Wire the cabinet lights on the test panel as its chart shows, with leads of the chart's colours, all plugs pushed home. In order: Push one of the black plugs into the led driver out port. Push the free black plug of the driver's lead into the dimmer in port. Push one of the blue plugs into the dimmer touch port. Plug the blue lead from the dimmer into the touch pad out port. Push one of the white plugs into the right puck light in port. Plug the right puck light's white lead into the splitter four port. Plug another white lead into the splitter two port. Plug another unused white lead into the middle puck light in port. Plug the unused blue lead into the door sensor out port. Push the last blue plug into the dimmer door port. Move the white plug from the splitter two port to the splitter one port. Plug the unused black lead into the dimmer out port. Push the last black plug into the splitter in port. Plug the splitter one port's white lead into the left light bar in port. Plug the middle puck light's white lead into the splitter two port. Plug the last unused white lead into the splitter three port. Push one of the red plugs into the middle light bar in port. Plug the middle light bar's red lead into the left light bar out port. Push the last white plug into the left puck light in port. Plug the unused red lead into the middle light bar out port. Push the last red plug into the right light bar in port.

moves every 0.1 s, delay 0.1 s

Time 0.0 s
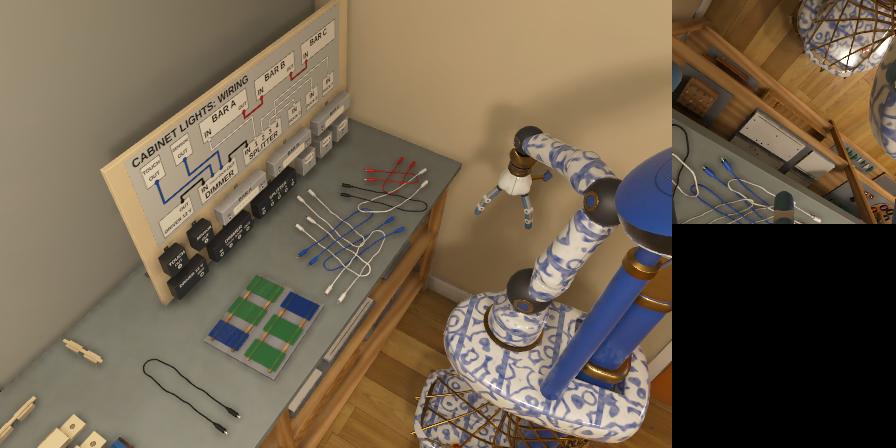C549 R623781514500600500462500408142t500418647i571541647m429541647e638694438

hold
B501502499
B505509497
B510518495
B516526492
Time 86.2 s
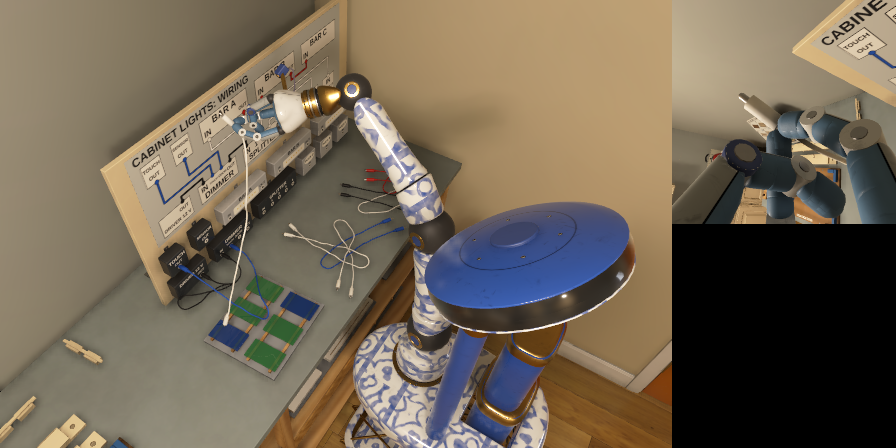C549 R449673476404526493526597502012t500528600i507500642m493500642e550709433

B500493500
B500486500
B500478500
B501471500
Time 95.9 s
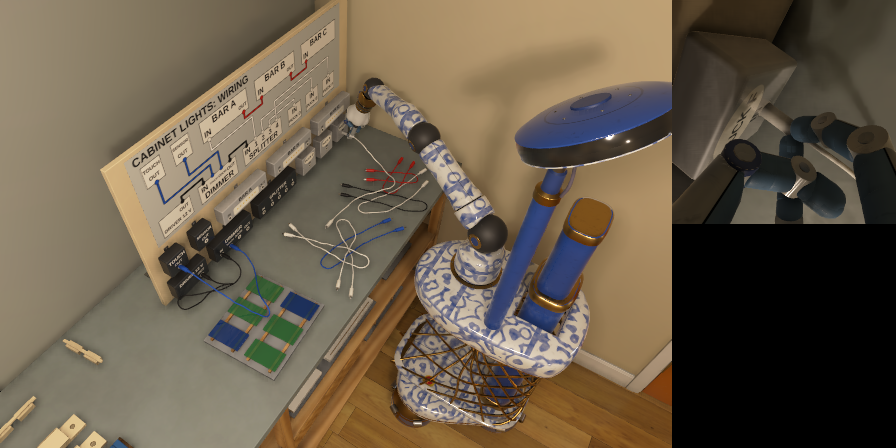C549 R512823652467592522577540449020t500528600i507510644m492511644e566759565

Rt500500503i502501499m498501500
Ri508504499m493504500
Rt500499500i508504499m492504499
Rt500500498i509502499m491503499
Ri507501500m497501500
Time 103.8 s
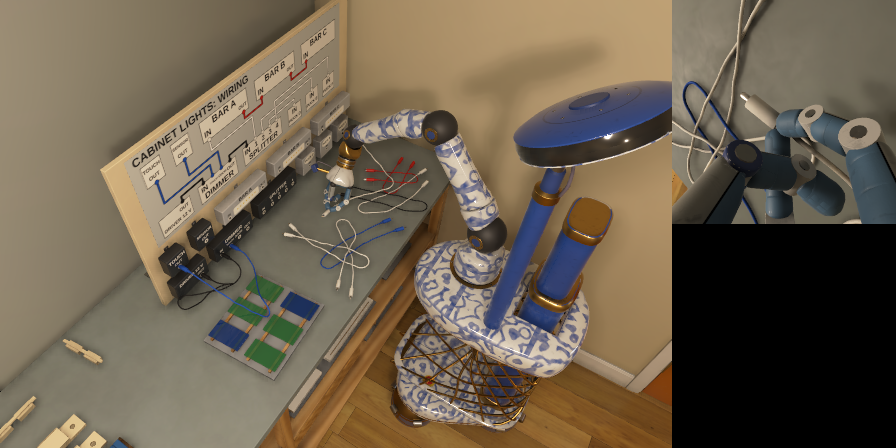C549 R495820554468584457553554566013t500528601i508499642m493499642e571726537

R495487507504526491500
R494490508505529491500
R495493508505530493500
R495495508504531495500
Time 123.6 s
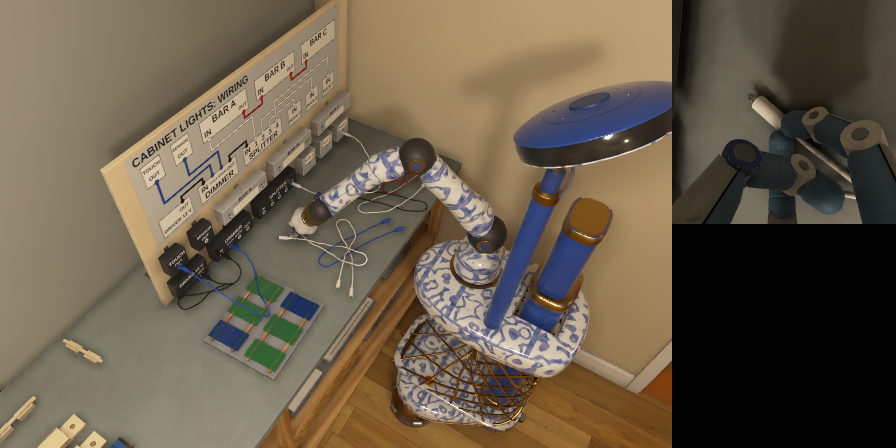C549 R466834542463582544553557437013t500528602i508502643m493502643e553731515

Rt500500498
hold
Ri484498490m516497490
hold
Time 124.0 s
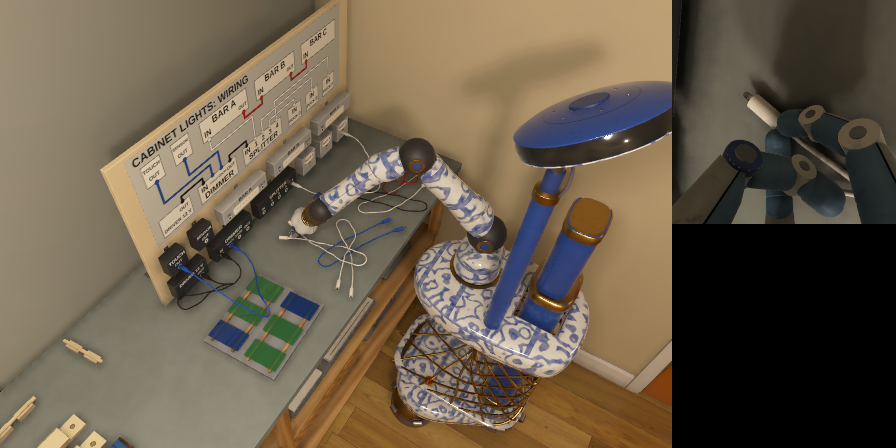C549 R466834542463582544553557437013t500528600i508499642m493499642e552731515

Rt500500501m517498490
hold
hold
R500484500
R500467499
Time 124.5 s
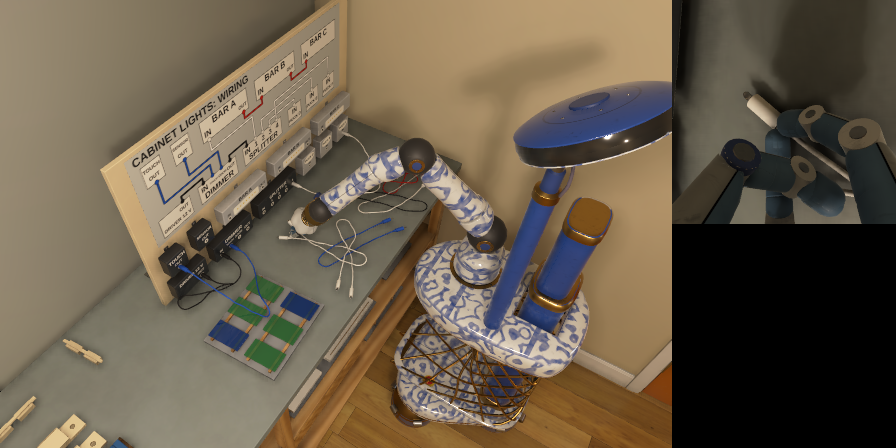C549 R466833542463582544553557437013t500528601i508499642m493499642e554730515

R500452497
R499445496
R499440494500500500500
R499437492501500501500
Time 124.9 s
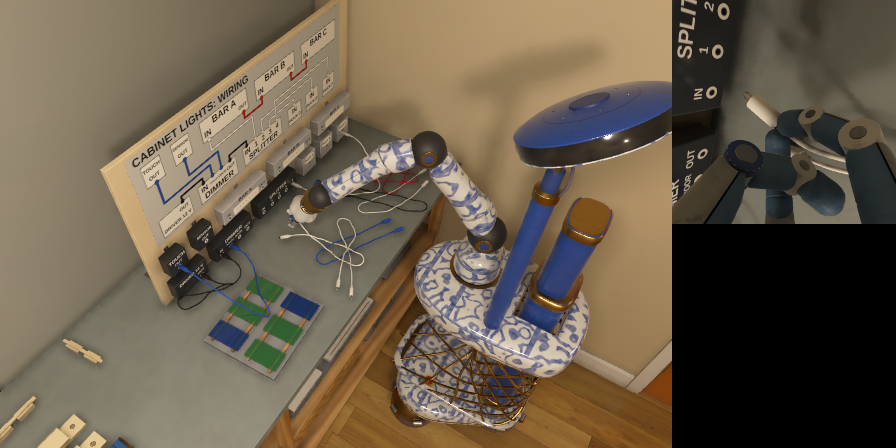C549 R466813541463582544553558437013t500528601i508499642m493499642e563723514

R499436490502499502500
R499437489502498503500
R500437488503498504500
R499438486504498505500
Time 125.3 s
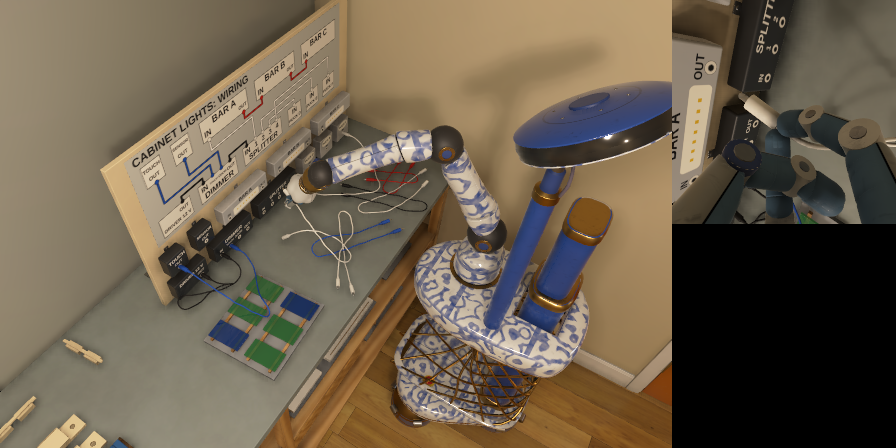C549 R465786537459579545552561440013t500528601i507499642m493499642e571718511

R499438484505497506500
R499439485505496507500
R499439484505496508500
R499439483506496508500
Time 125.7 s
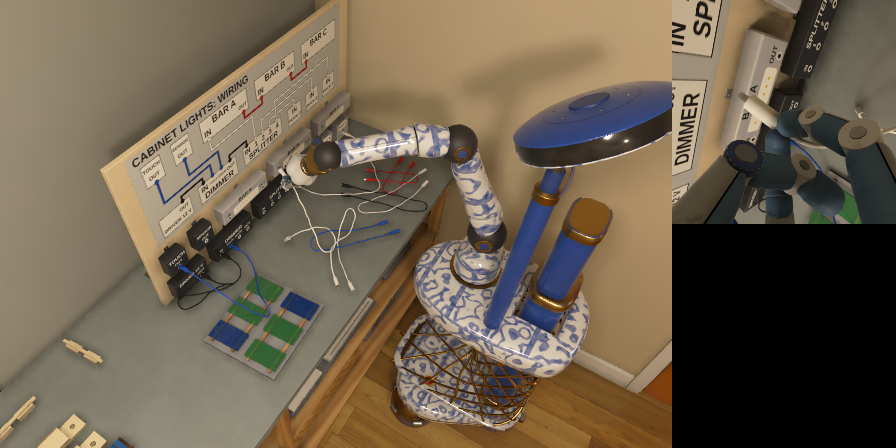C549 R465759530450572548548570447013t500528601i507499642m493499642e578714507

R499439483507497509500
R499440482508496510500
R499441482508496510500
R500441482508496510500
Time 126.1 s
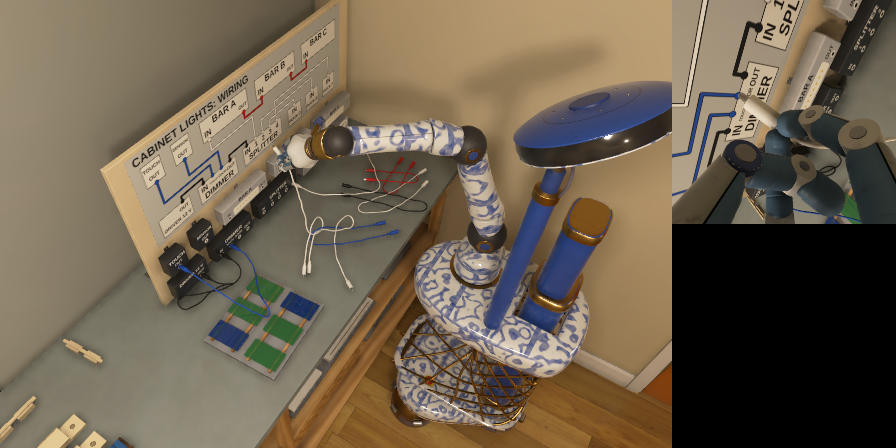C549 R464733523438559552542580457013t500528601i507499642m493499642e581713503

R499441482509496511500
R499441481510496512500
R498441481511496512500
R498442482511496513500
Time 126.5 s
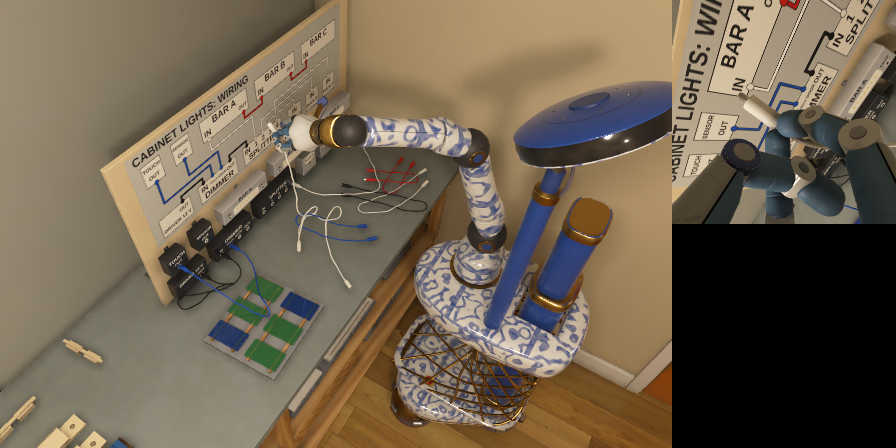C549 R463707515428542555531591470013t500528601i507499642m493499642e581713500

R498443483512496513500
R499444485512496513500
R498449492511497513500
R498461500510497511500
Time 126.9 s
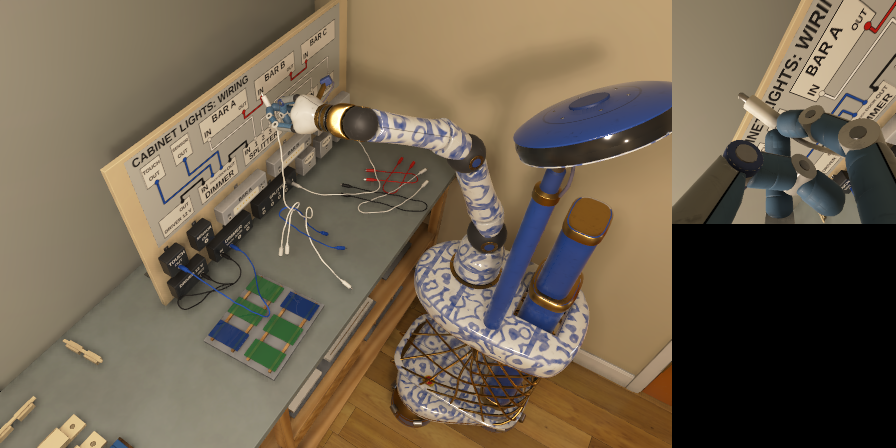C549 R463683508419520555516598487013t500528601i507499642m493499642e577714497

R500495508507498507500
R502531513
R505553517499500499500
R506559518497500496500
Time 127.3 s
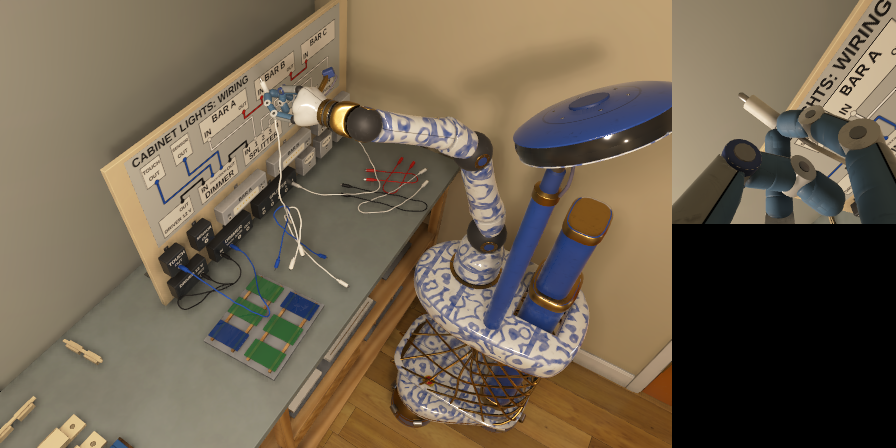C549 R463685512417509555508600495013t500528601i507499642m493499642e589711499

R507560519495500492500
R507560519493500489500
R507560519492500488500
R507560519492500487500
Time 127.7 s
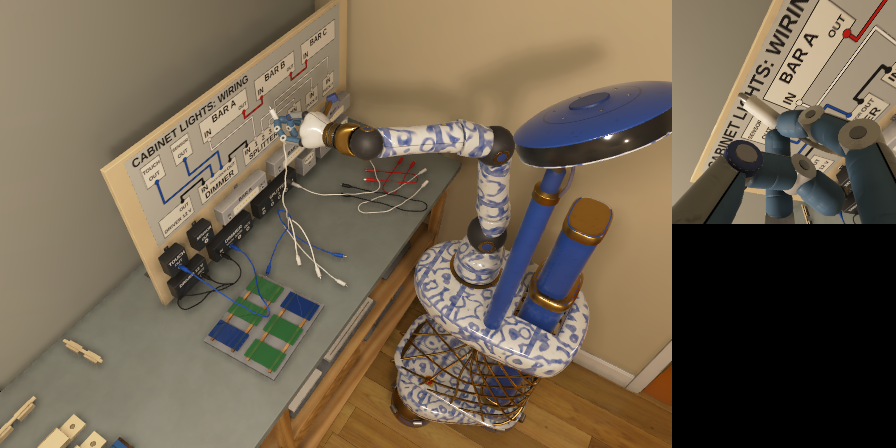C549 R466707519418519554516598489013t500528601i507499642m493499642e596709500

R507558520491500486500
R506558519490500485500
R505559520490501484500
R504559520491500484500
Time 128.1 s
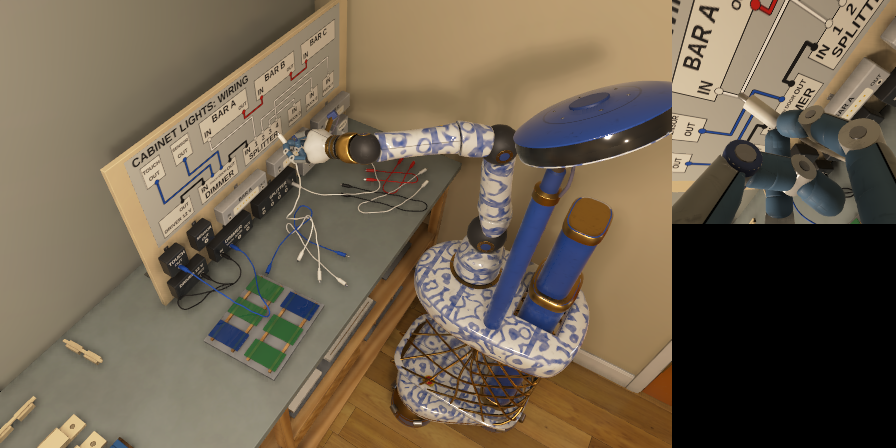C549 R469733527424541550534591477013t500528601i507499642m493499642e598709500

R504559521491500484500
R504558521490500485500
R503559521490500485500
R502559522491500486500
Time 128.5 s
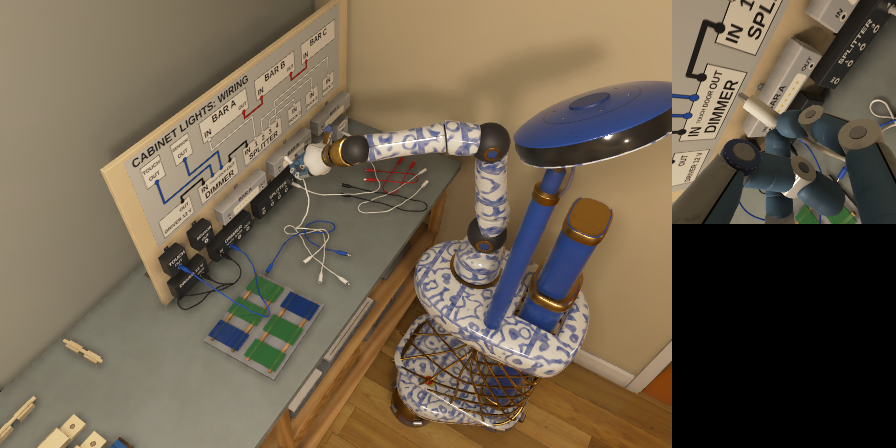C549 R471762536437565542554576464013t500528601i507499642m493499642e590710505

R501559522491500486500
R500558522491500487500
R498558523492500488500
R497558524493500489500
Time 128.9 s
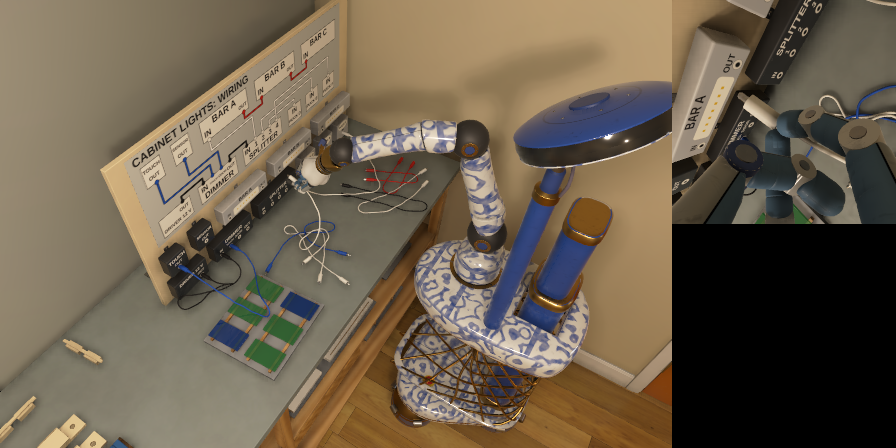C549 R472788546451581532568559455013t500528601i507499642m493499642e578715513

R495558524495500492500
R492556524496500494500
R489549523
R486541521
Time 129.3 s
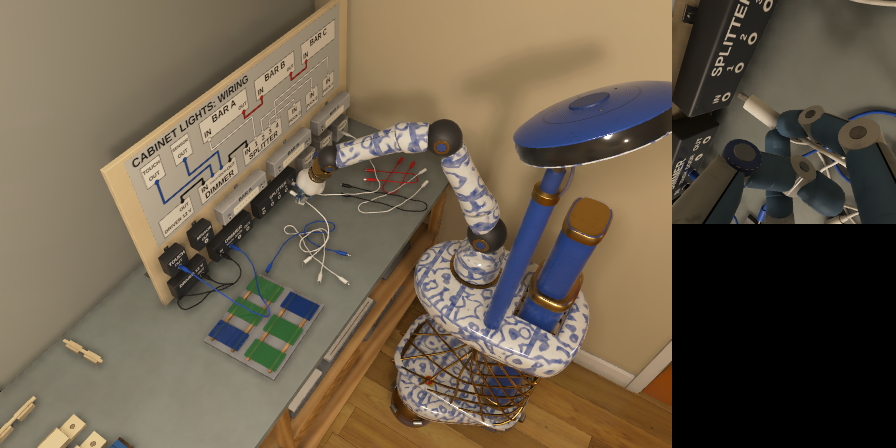C549 R469813556461589526574546451013t500528601i507499642m493499642e565725524

R485531518
R485522514
R490511508
hold
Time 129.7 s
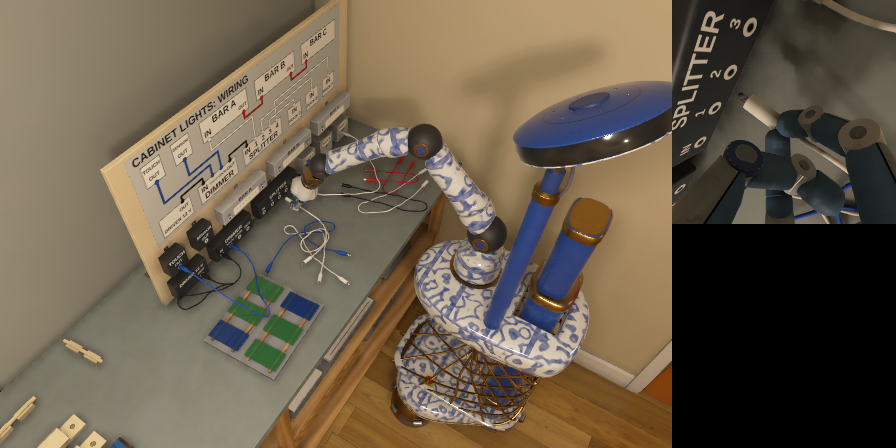C549 R463825563462589526574546451013t500528601i507499642m493499642e557732529

hold
hold
hold
hold
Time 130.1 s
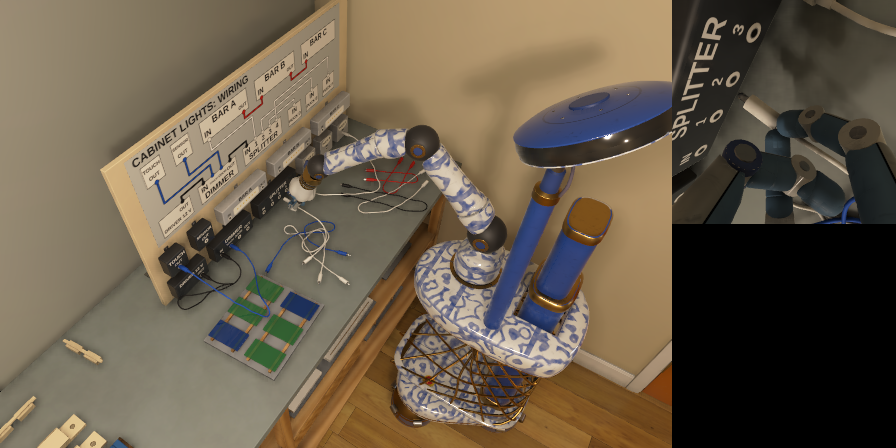C549 R463825563461588526574547451013t500528601i507499642m493499642e557732528

hold
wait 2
R498501502498500497500
R496502504497500495500
R495502506496500495500
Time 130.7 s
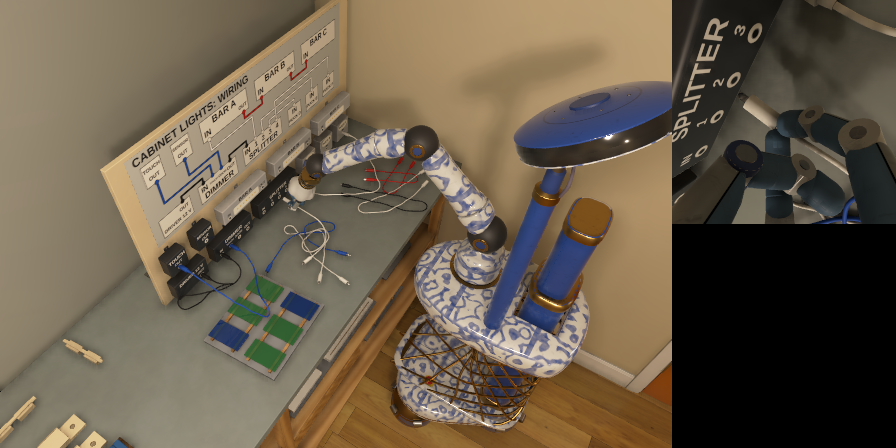C549 R462825563463590524575544451013t500528601i507499642m493499642e557733529

R496501505497499497500
R496500503
R496500503
R495500503
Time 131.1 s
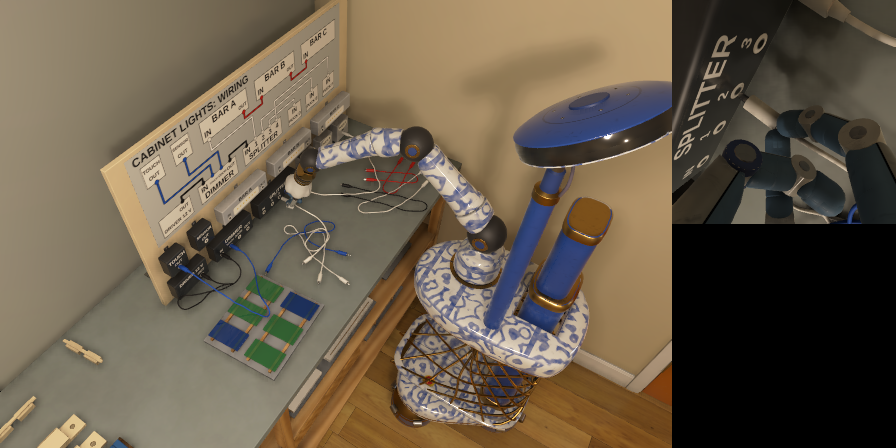C549 R460826565467592521577539450013t500528601i507499642m493499642e554737533

R494500504
R495499503
Rt500500502
hold
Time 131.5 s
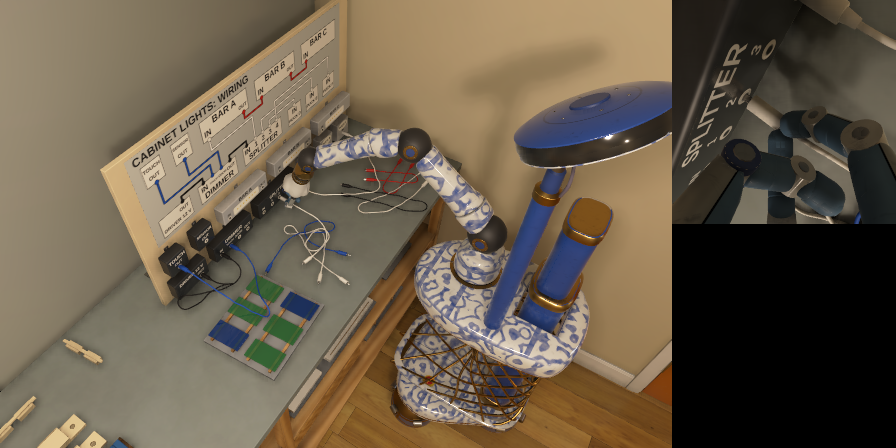C549 R459826566467592521577539450013t500528601i508502643m493501643e553738534

Rt500500499
hold
R498499502
R497498503i484495489m516495489
R495498504
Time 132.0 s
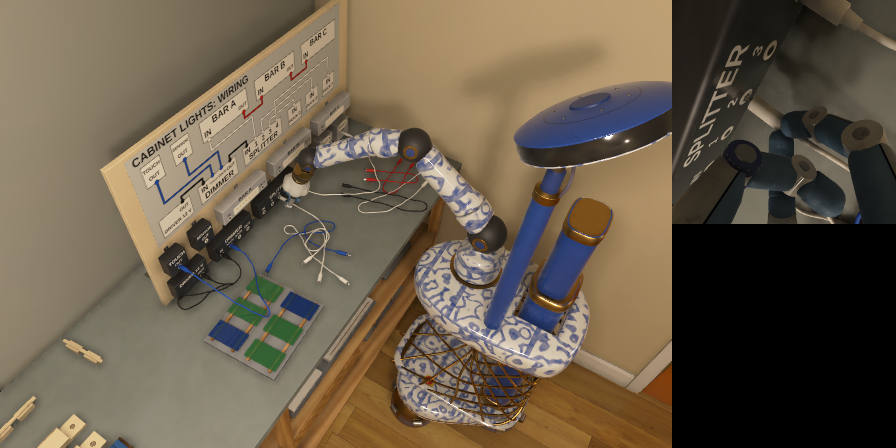C549 R459826566467592521577539450013t500528600i508502643m493502643e553738534

R493498505
R491498506
R491499506
R490499507
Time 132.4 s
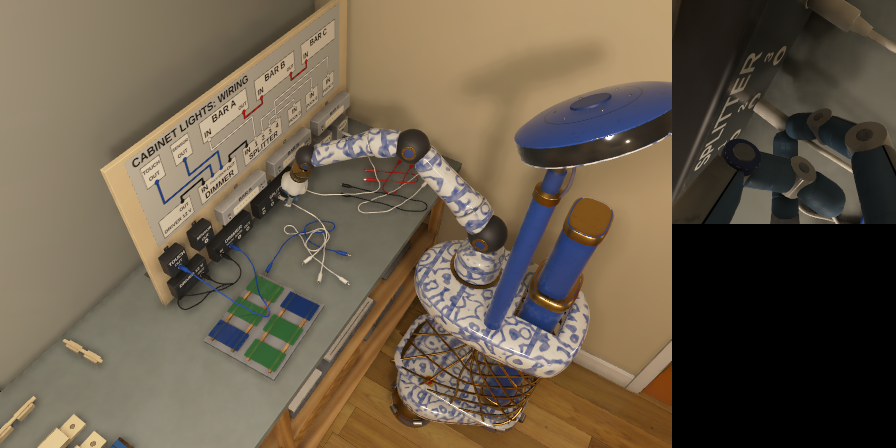C549 R457825567467592521577539450015t500528600i508506643m493505643e552740534

R491499506
R492499506
hold
hold
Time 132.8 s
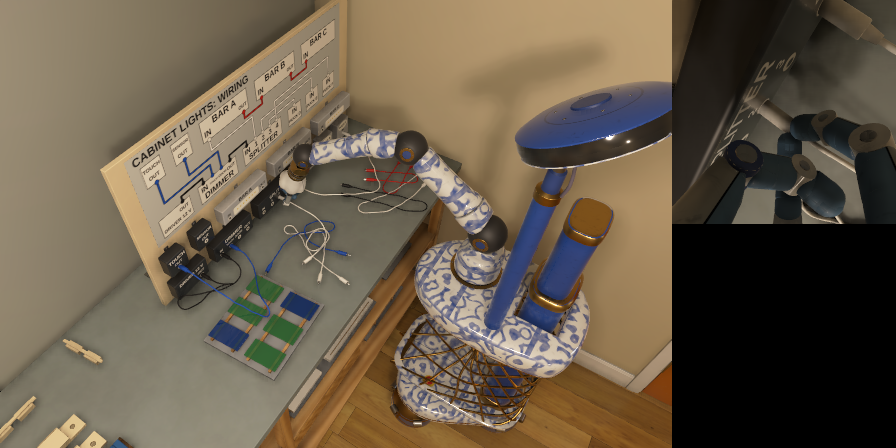C549 R456825568468592521577538450019t500528600i508509644m493509644e551742535

Ri499499497m501498497
Ri508504499m492504499
Rt500500501i508504499m492504499
Ri509502499m491502499
Rt500500502i505502500m492503500
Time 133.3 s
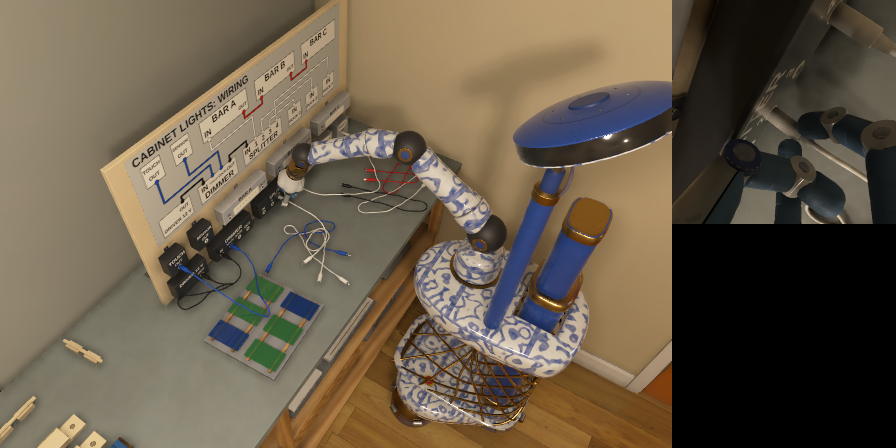C549 R455825570467592521577539450029t500528601i515513643m486513643e550742535

Ri500498502m498499502
Ri495495502m503496502
Ri494494502m506494502
Ri497496502m503496502
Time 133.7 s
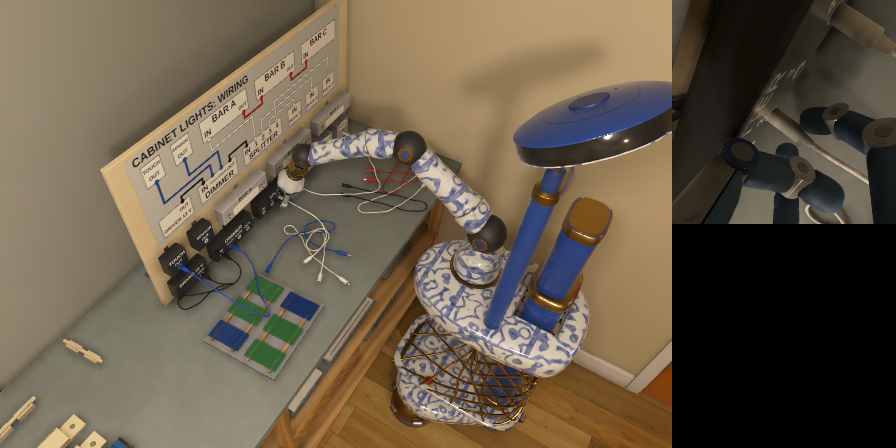C549 R455825569467592521577540450028t500528602i515511644m484511645e550742535

hold
Rm500499501
hold
R501498499
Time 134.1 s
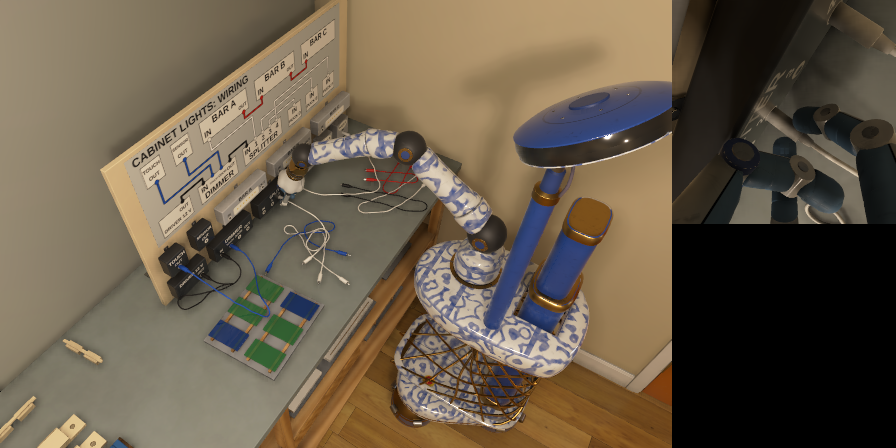C549 R455825569467592521577540450024t500528603i514508646m486508646e550742535

R508489493
R517479487500501500500
R525471480499502500500
R526470477498504500500
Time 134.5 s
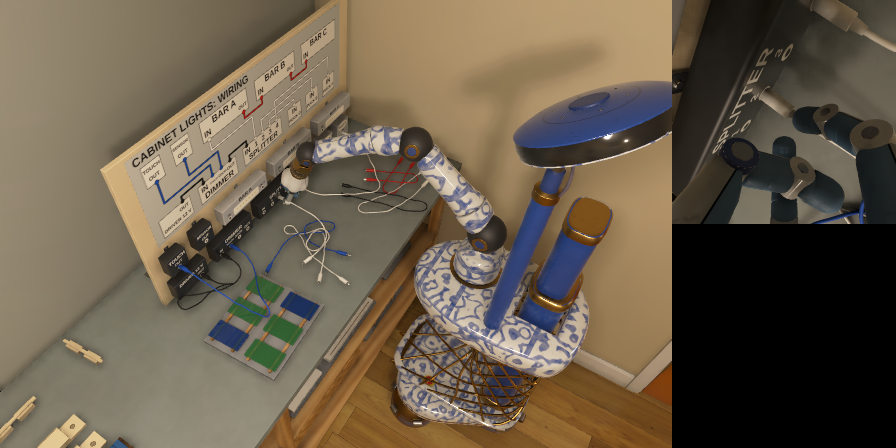C549 R461817564466592522576540449024t500528602i513508646m487508646e557734532

R522475478494510501500
R517482481491517503500
R514486484487525505500
R513488485483531506500
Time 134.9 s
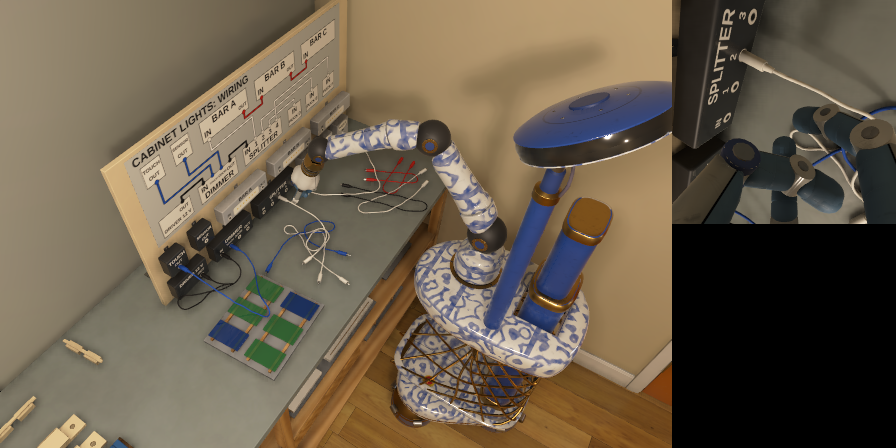C549 R469809556466592519559536428024t500528603i513508646m487508646e565725526

R512490487481535506500
R511493488480536505500
R510494488480536504500
R509495488480536504500
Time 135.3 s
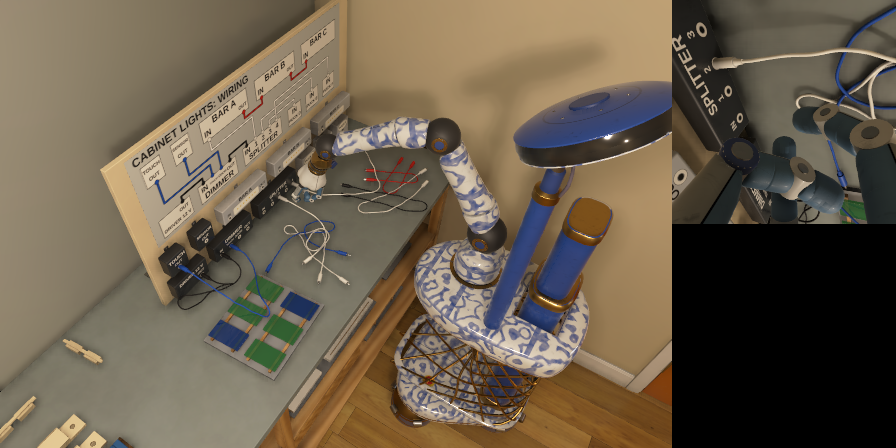C549 R473805550465593510511515402024t500528603i513508646m487508646e570721522

R508496489480537503500
R507497490480537502500
R507498490480537501500
R507498490480536501500
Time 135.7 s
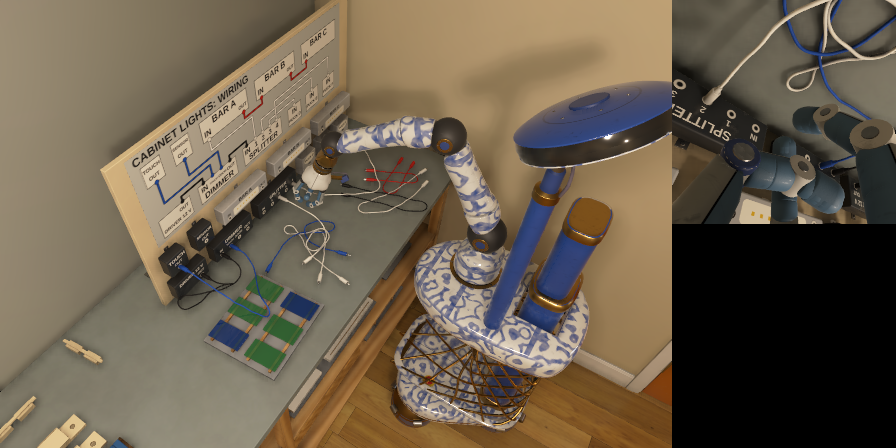C549 R477804545464593502457486411024t500528602i513508646m487508646e572719520

R506498490480536500500
R505499490480537499500
R505500491480537498500
R505499490480536498500
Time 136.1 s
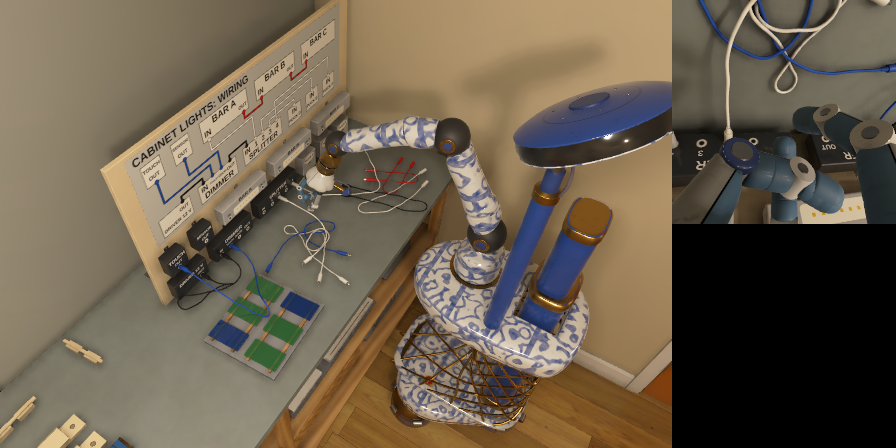C549 R479804541464593495419466453024t500528603i513508646m487508646e574718518

R505499490480536497500
R504500491479537497500
R503501491479536496500
R504501491479536495500
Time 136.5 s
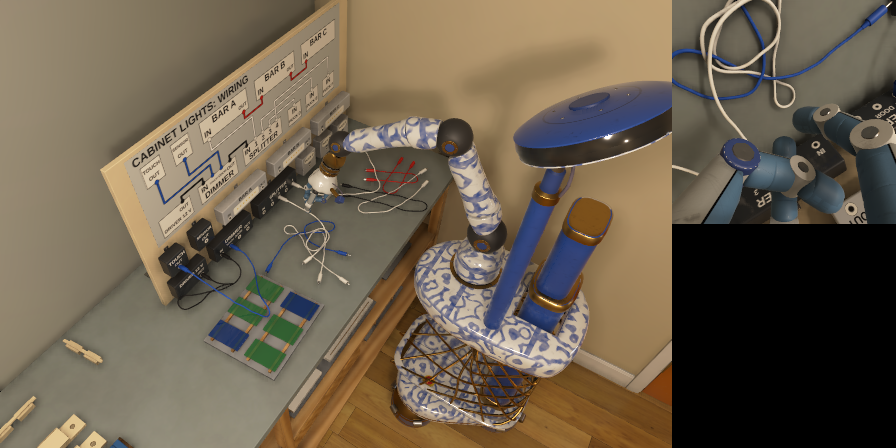C549 R480803537462592487408464512024t500528602i513508646m487508646e575717516

R504501490479536494500
R503501491479536493500
R502501491480535492500
R502502491479535492500
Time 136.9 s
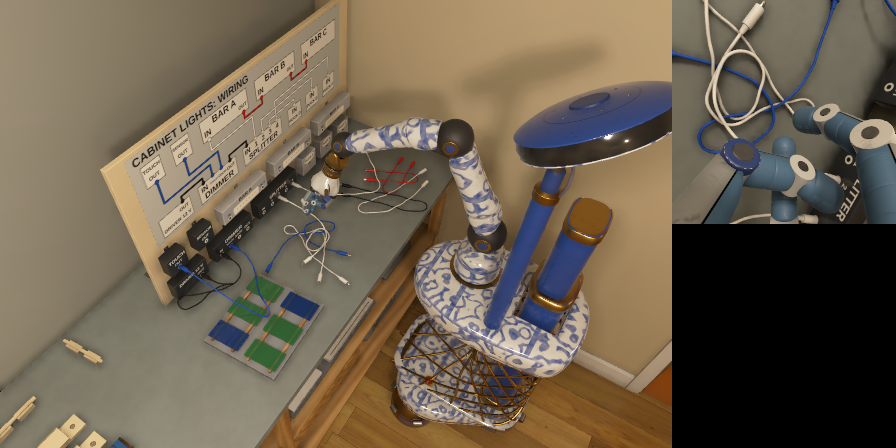C549 R482804533462590479427484566024t500528603i513508646m487508646e575717515

R502502491479535491500
R502503492479535490500
R501503492479535489500
R501504492479534489500
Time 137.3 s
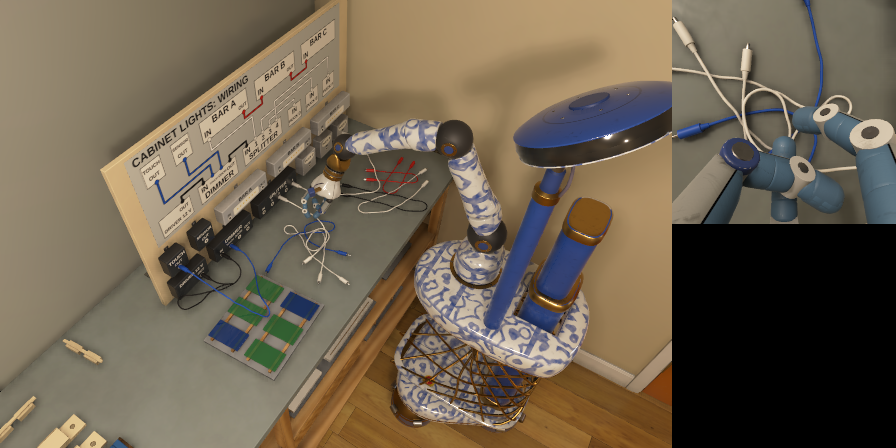C549 R482805529461588472470517594024t500528602i513508646m487508646e574717515

R502505491479534488500
R502506491479534487500
R501507491479533487500
R501509492480531487500
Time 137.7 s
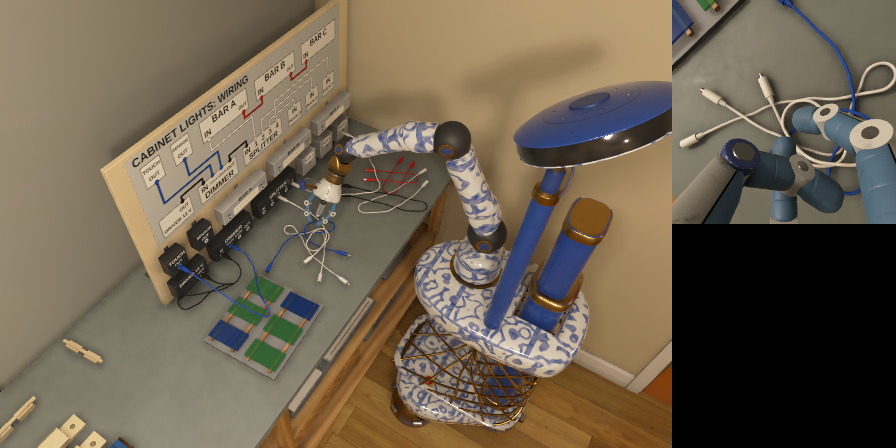C549 R483808524460585464522547586024t500528603i513508646m487508646e573718514

R501511492483527488500
R502512492486521490500
R502518491491515493500
R502525490494509496500
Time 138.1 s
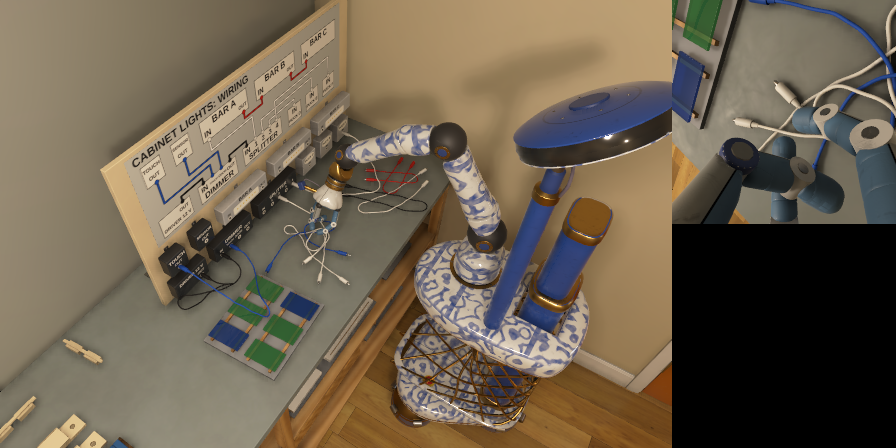C549 R483813521460582460554557562024t500528603i513508646m487508646e570719514

R501528491
R501526495
R501516498500500500500e492505499
hold
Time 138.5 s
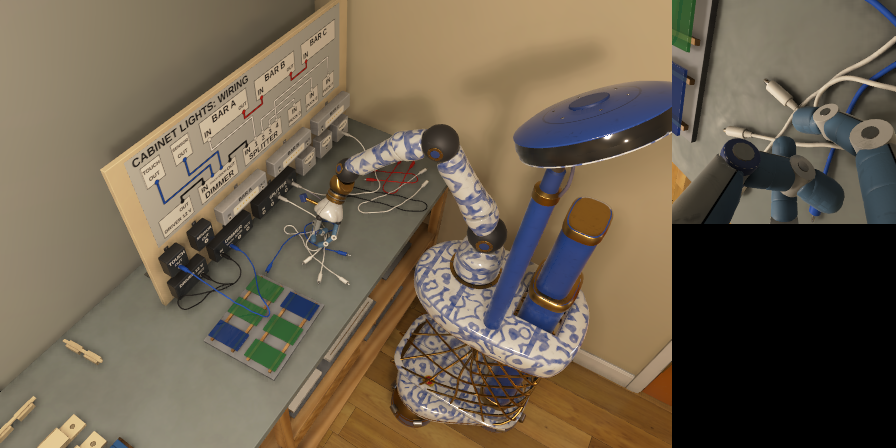C549 R484824518460582459557558559024t500528602i513508646m487508646e566721516

R500500500
hold
hold
hold
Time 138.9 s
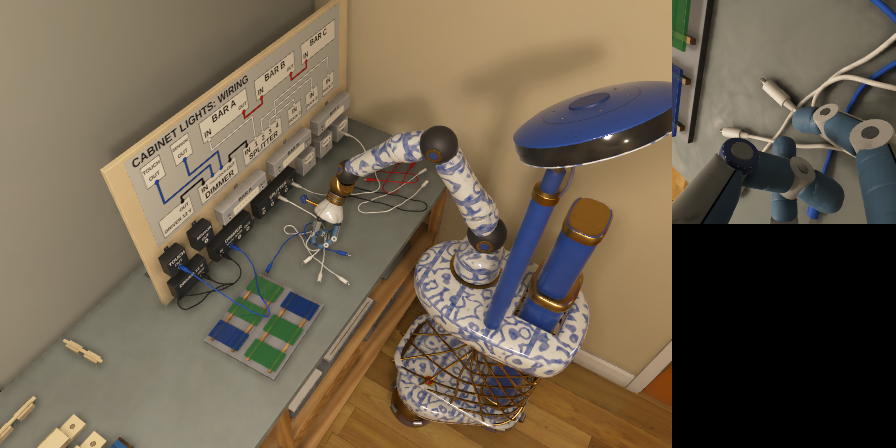C549 R484824518460582459557557559024t500528603i513508646m487508646e566722515

R495506494
R490512489500501500500
R490514489
R493513492
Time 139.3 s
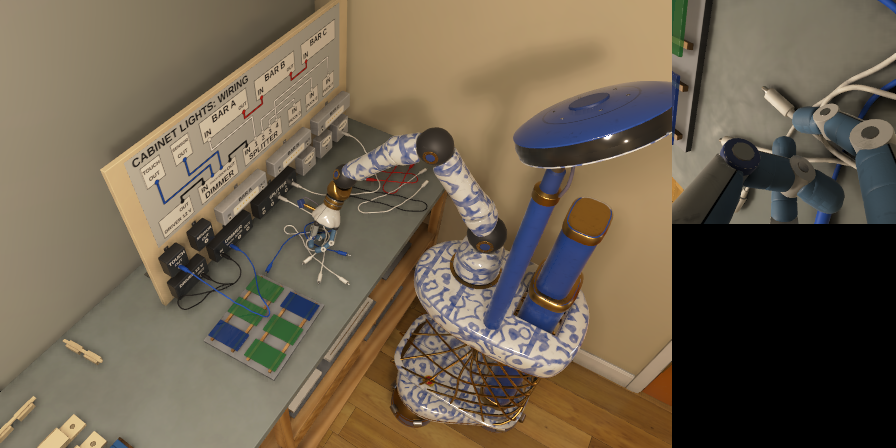C549 R481828515460582459558557558024t500528602i513508646m487508646e562724515

R495512495
R497511496
R499509498
R500508499
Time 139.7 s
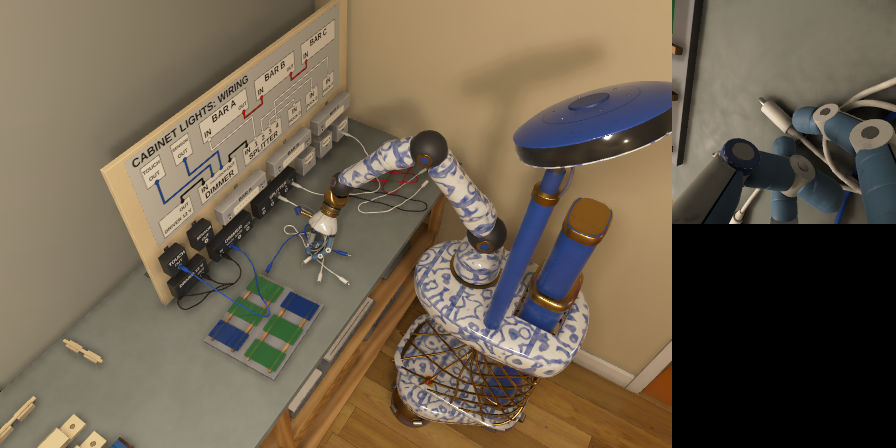C549 R479833513460582459558557558024t500528603i513508646m487508646e559726516

hold
Ri500500501m500501501
R499502499i500502502
hold
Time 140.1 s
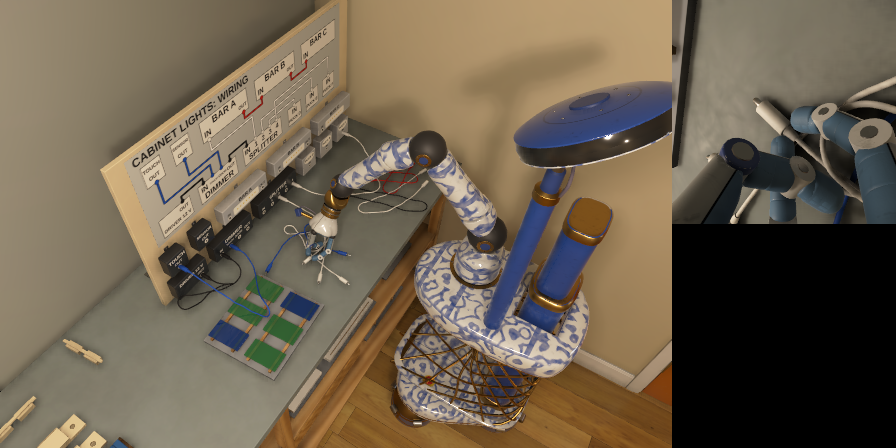C549 R479833513460582459558557558023t500528603i513507646m487506646e559726516

Ri500504503
Ri501505503
Rt500500499i501503501m515493492
Ri490496496m517492490
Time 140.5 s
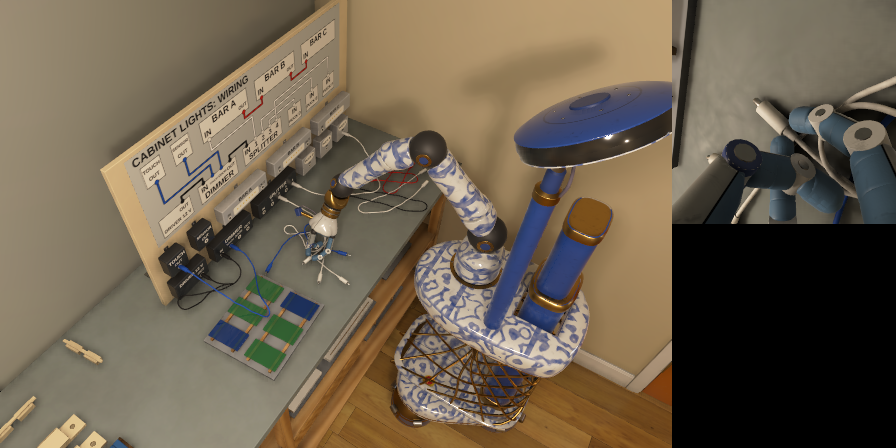C549 R479833514459582459558557558021t500528602i512506647m488506646e559726516

Rt500500501i483491490m516492490
Rt500500501m515492489
Ri485495491m517495488
Ri489500494
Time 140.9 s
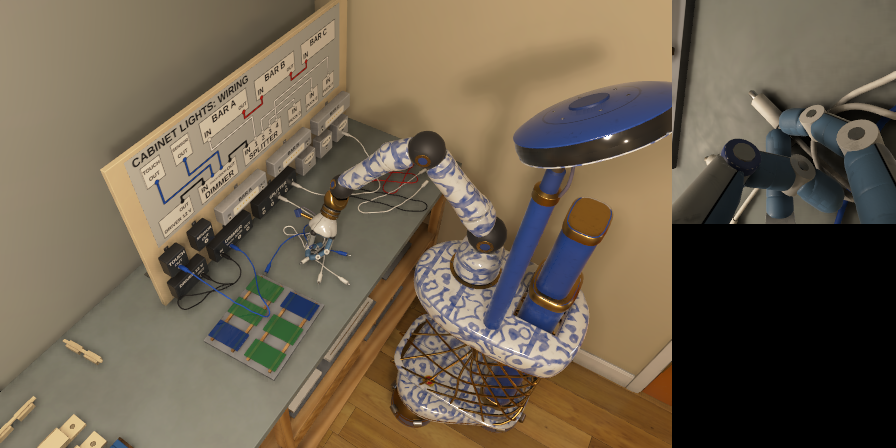C549 R479834513460582459558557558013t500528603i508499644m493499642e559726516

Rt500500498i489502496
hold
hold
Rm516495488
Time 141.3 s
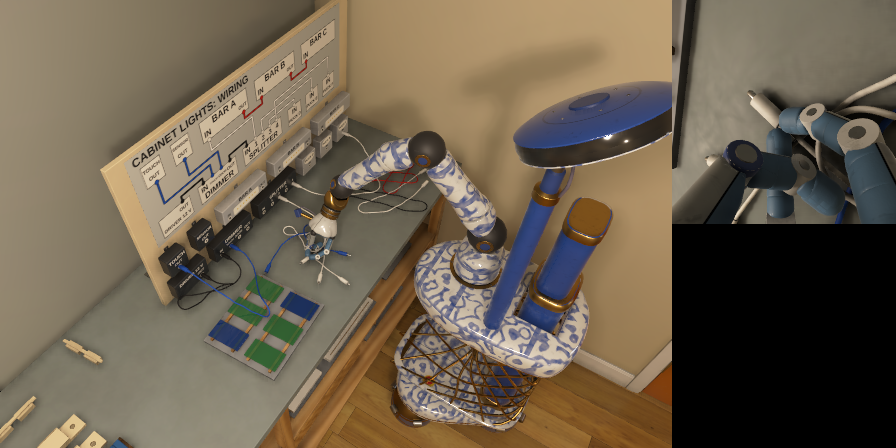C549 R479834513460582459558557558013t500528601i509500645m494500642e559726516

hold
hold
R502485503
R505470506
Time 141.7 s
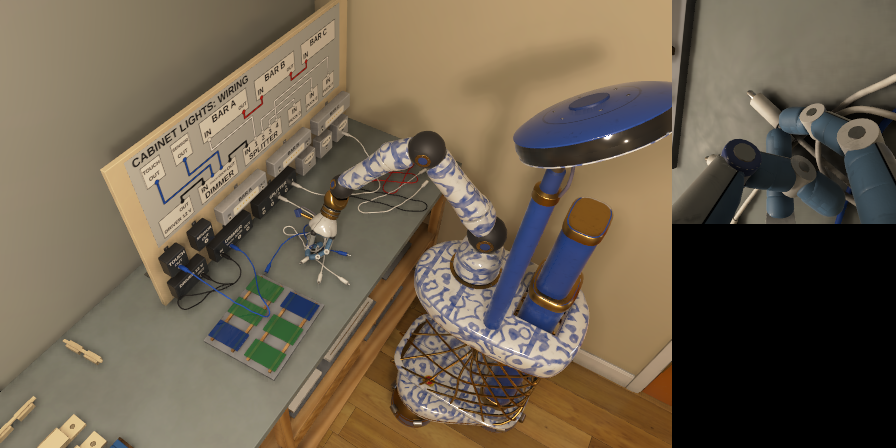C549 R479833513460582459558557558014t500528601i509500644m494499642e559726516

R512461515501501499500
R517461525501503498500
R521466532501508496500
R524474536501513494500
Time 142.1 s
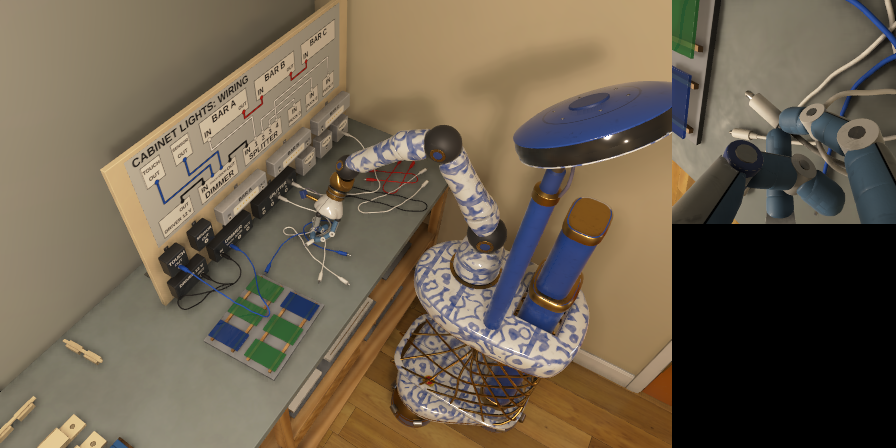C549 R486816523459583463562555555014t500528601i509500644m494499642e571718513

R526481539501518493500
R526485543502521492500
R526490545502524492500
R525493545503525493500
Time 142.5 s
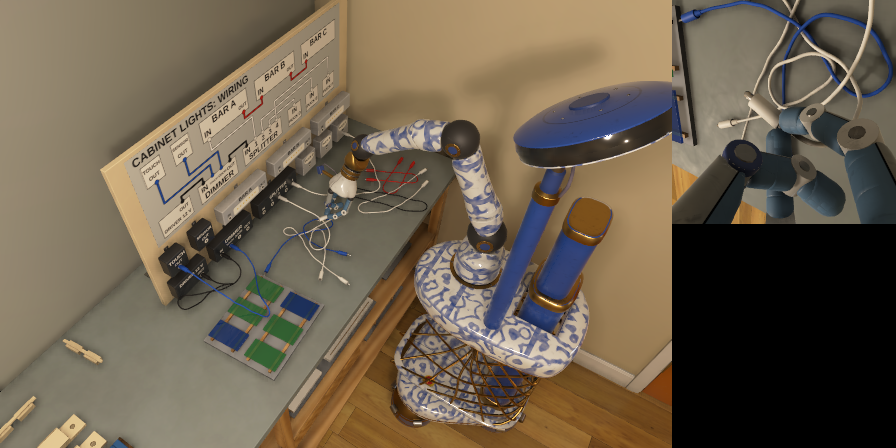C549 R497809540459588476581547535014t500528601i509500645m494499642e579714512

R524496546503526494500
R523499546503527495500
R521501547503527497500
R520502548503527498500
